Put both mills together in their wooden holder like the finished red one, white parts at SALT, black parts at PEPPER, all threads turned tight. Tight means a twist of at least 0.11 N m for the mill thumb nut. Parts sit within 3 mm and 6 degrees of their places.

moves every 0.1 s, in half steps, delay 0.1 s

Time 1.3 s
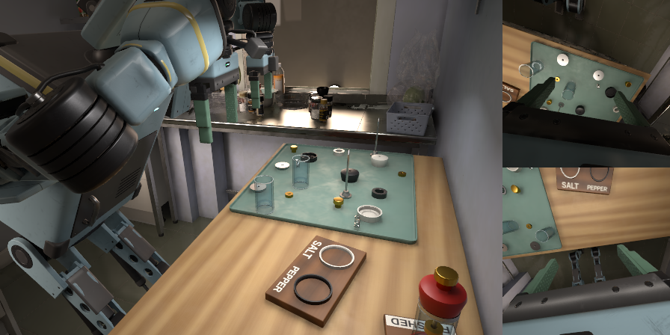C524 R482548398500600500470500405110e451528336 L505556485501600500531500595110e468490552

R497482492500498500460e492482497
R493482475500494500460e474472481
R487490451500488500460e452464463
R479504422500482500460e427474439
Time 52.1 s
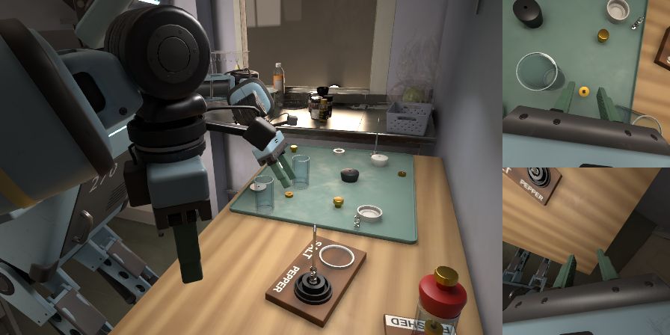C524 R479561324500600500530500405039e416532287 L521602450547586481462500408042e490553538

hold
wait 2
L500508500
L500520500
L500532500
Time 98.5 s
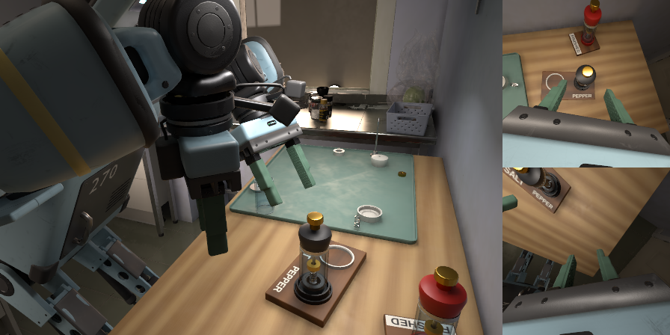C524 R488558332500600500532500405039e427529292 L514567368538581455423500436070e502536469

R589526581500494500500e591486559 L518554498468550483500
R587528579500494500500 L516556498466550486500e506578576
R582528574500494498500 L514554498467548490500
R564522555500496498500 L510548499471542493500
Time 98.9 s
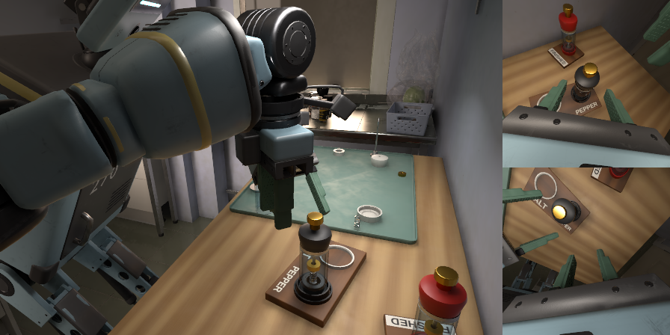C524 R506563349499600500536500407039e446527304 L518579368525563427405501468070e505553485

R544516537500496498500 L508538499475534497500e497532528
R533510529 L508530499478528498500
R527508523 L508524501482524498500
R522508520500498500500 L506522503484520500500
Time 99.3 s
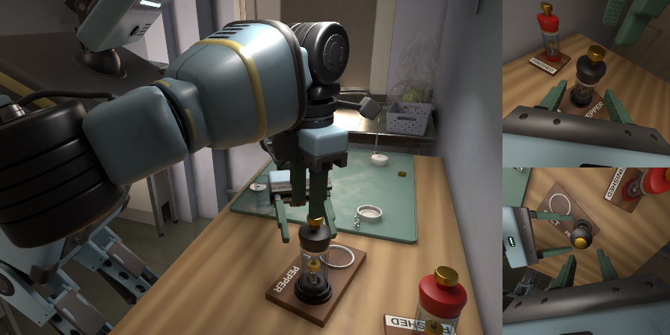C524 R517567359500600500539500408039e457528314 L520588368505547412400500494070e504562492

R513506511 L502512502490512499500
R504502504 L500506500
hold
hold
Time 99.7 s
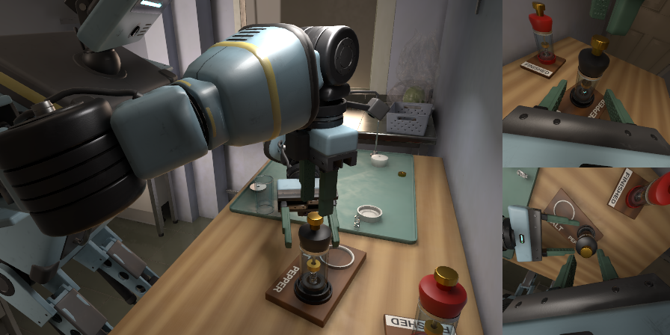C524 R520568362499600500540500408039e459528317 L521591368497540409400501503070e502569493

R500508500 L499504490
R500516498 L498510478
R500526498 L496516462
R500532498 L497520454
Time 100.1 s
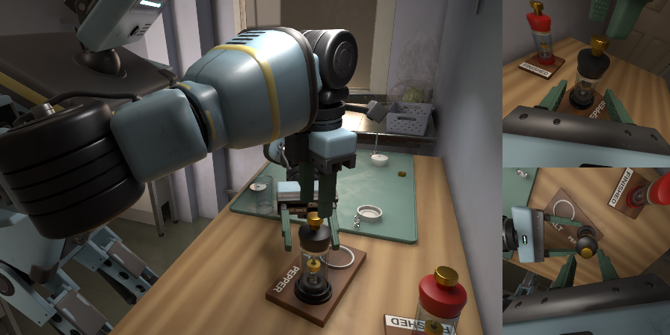C524 R520569362499600499540500408039e459529317 L521592366497540409400501503070e502570491

R500528500 L498518462
R500518500 L499512476
L499504490
R500502500
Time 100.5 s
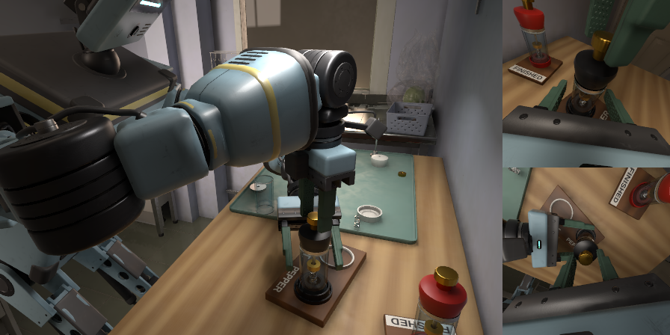C524 R520575362499600500540500408039e459531316 L520595358497540409400501504070e501572483

L500500500
hold
R500500500500500500478 L500500500500502500470
hold
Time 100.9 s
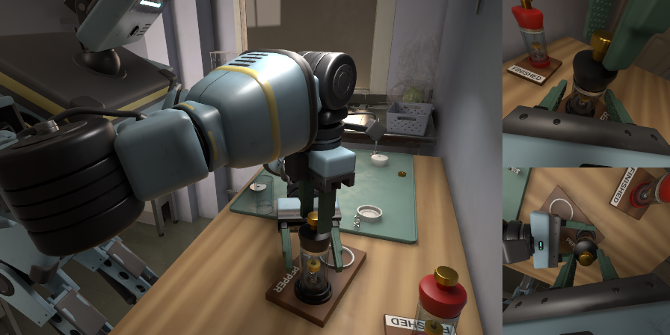C524 R520575362500600500540500408039e459532316 L520595358497540409400501504070e501572483

L500500500500500500500
hold
hold
R500500500500500500491
R500500500500508500500 L500500500500500500492
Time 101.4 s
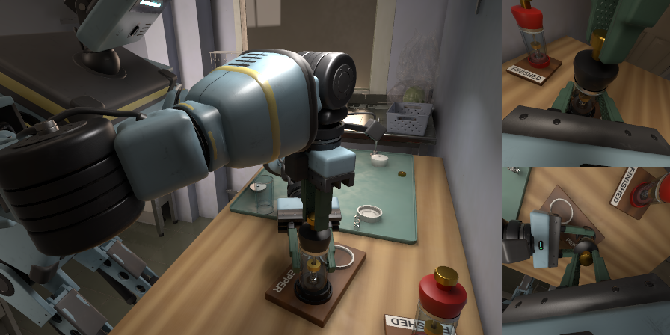C524 R520575362500600500540500408023e459532316 L520596358497541409400501504046e501572482

R500502500500548500500
R500504500500592500500e498492500
R500504500500614500500
R500504500500618500500
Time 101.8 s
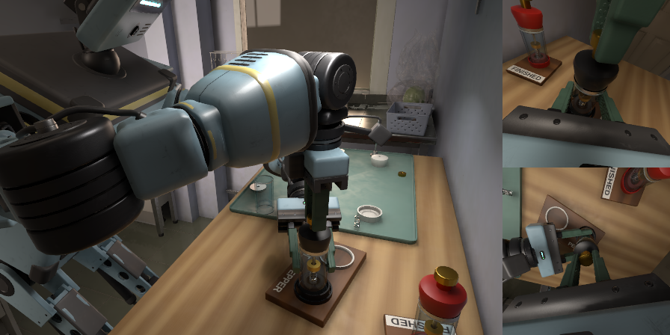C524 R520575362499600500506500400023e459531316 L520596358497541409400501504046e501572482

R500504500500618500500e498492500
R500504500500618500500
R500504500500618500500
R500504500500618500500e496486500
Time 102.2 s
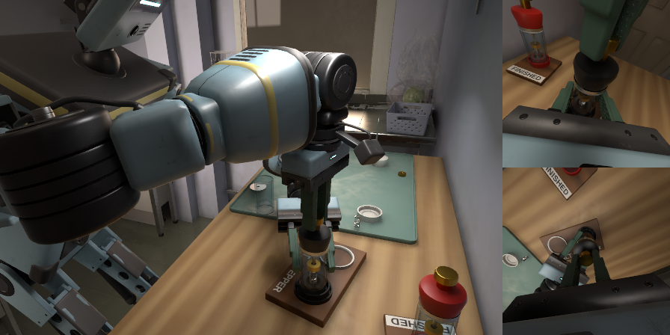C524 R520575362499600500428499431023e459529316 L520596358497541409400501504046e501572482

R500504500500618500500
R500504500498618500500
R500504500498618500500
R500504500500618500500
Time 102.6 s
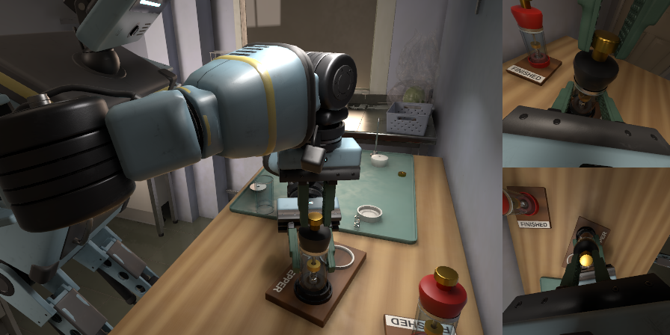C524 R520575362499600500401499511023e458526316 L520596358497541409400501504046e501572482

R500504500500618498500e496486500
R500504500498618500500
R500504500498618500500
R500504498500618500500
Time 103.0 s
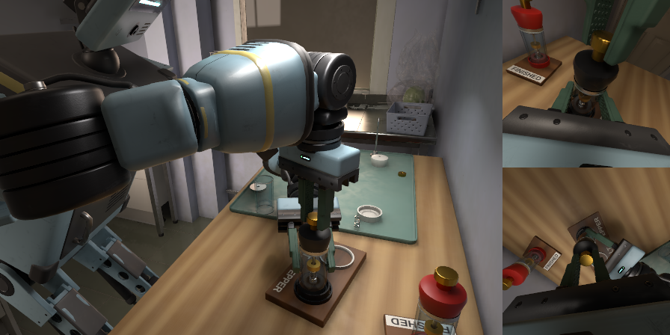C524 R520575362499600500445500584023e458524317 L520595358497541409400501504046e501572482

R500504498500618500500e494482503
R500504500500618500500
R500504500498618500500
R500504500498618500500
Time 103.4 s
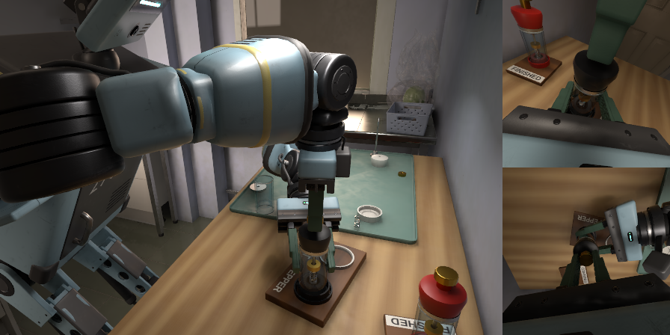C524 R520575362500600500529500596023e457521317 L520596358497540409400501504046e501572482

R500504500500618500500
R498504500500618500500e497478508
R500504500500618502500
R500504500500618502500
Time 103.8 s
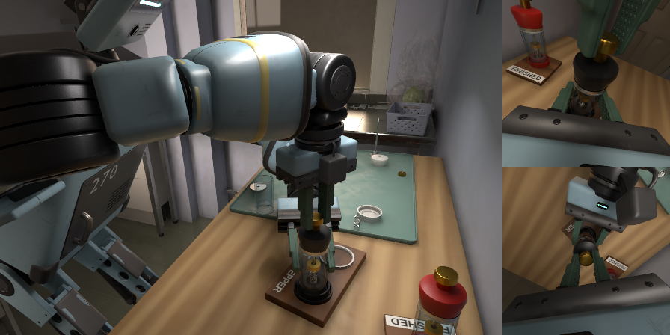C524 R520576362500600500592500539023e456517318 L520596358497541409400501504046e501572482

R500504500500618502500
R498504500500610500500
R498504500500570500500
hold
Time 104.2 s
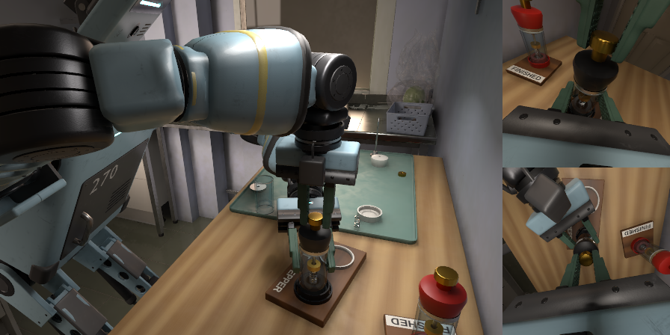C524 R520576362500600500590500456023e455514320 L520596358497541409400501504046e501572482

R500504500500504502500
hold
R500504500500490502512
R498502500500450502500
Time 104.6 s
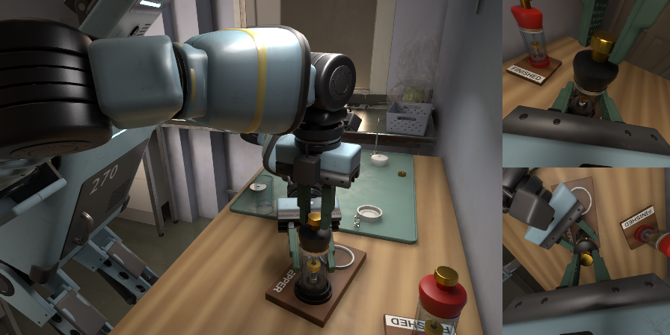C524 R520576362500600500584500446023e455513320 L520596358497541409400501504046e501572482

R498500500500406500500e502508496
R500496500500386500500
R500498500500382500500
R500500500500382500500
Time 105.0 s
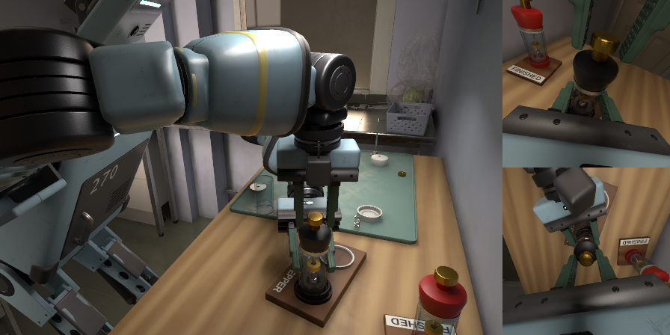C524 R520575362500600500600500500035e456515319 L520595358497541409400501504046e501572482

R500500500500382500500
R500500500500382500500
R500500500500382500500e502512496
R500500500500382500500
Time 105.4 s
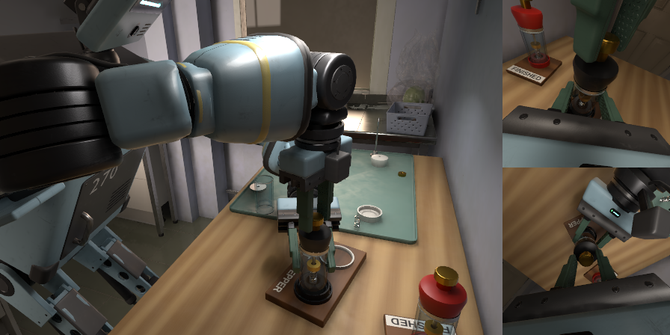C524 R520575362500600500564500577035e457520317 L520596358497541409400501504046e501572482

R500500500500382500500
R500502498500384500500
R500500500500384500500e502508498
R500500500500382500500
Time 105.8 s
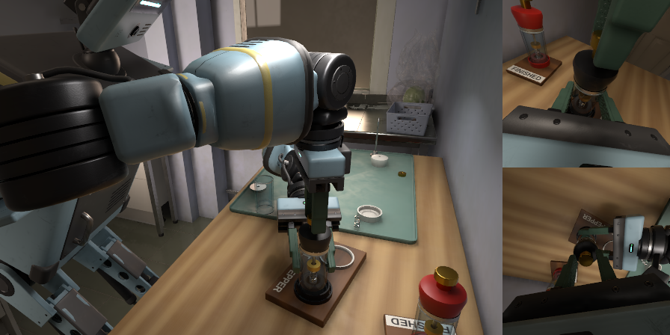C524 R520575362500600500482500598035e457523317 L520596358497541409400501504046e501572482

R500500500500382500500
R500502500500382502500
R500500500500382502500
R500500502502382500500e502510498
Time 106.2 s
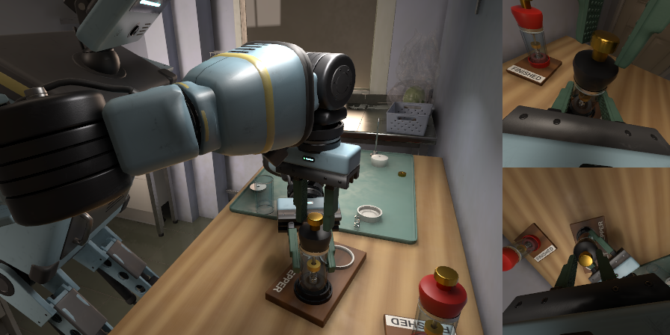C524 R520576362499600499413500550035e458526316 L520596358497541409400501504046e501572482

R500500500502382500500
R500500500500382500500
R500500500500382500500
R500500500500382500500e502508500
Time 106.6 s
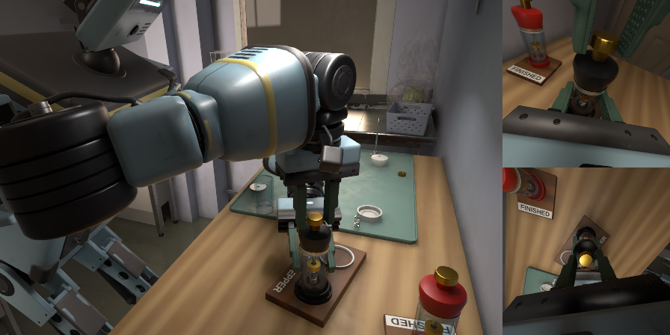C524 R520575362500600500406500465035e458528316 L520596358497541409400501504046e501572482

R500500498500382500500
R500500500500382500500
R500500500500382500500e502506500
R500500500500382500500
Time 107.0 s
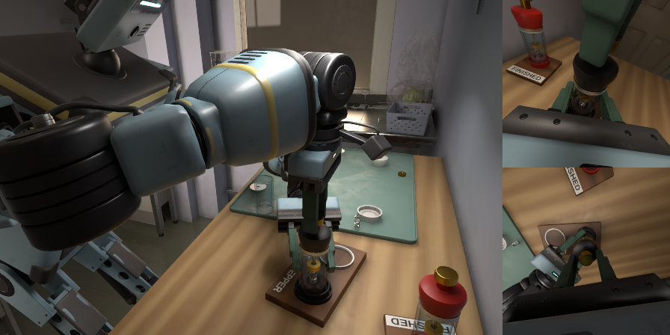C524 R520575362500600500467500406035e459531315 L520596358497541409400501504046e501572483

R500500500500390500500
R500502500500432502500 L500500500
R500500500500474500500
R500500500
